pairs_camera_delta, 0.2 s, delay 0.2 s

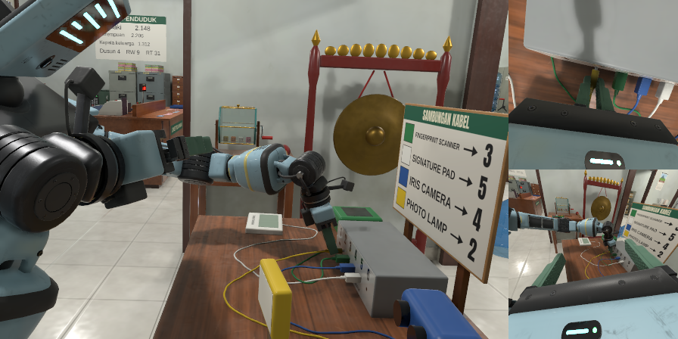R -118 -17 513, 33 -12 94, 91 -22 -35, 110. L 190 191 959, 32 92 21, 2 22 -98, 12. Camera 428, 4 -98 -21

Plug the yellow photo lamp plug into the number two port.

R: position x=+1 y=+0 z=+0 rotation rx=+0.0 ry=+0.0 rz=+0.1 | L: position x=+13 y=+0 z=+1 rotation rx=+0.0 ry=+0.0 rz=-0.5 grip=-12
